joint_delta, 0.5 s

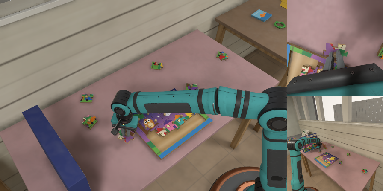R joints -43 13 99 0 69 85, 581 476 67, 0 0 -100, 68 74 0, 10. Camera -29 746 1099, 56 -33 -76, -51 -86 0

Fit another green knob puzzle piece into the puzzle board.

R513469531500501062490
